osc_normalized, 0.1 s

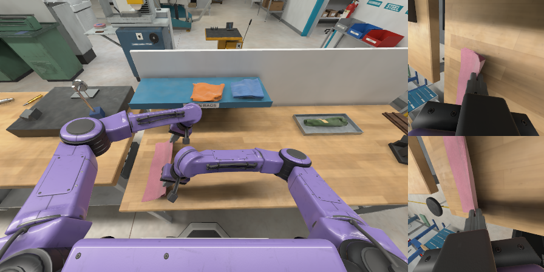R 316 153 77, -2 52 -85, 2 -85 -52, 2. L 532 158 78, -1 52 -85, 3 -85 -52, 2. Base. Head 0 52. Camera 125 0 630, 62 0 -79, 0 -100 0

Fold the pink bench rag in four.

[0.002, -0.046, -0.043, 0.021, 0.006, 0.000, 0.90, 0.000, -0.046, -0.044, 0.023, 0.003, -0.005, 0.91, 0.000, 0.000, 0.000, 0.000, 0.000]
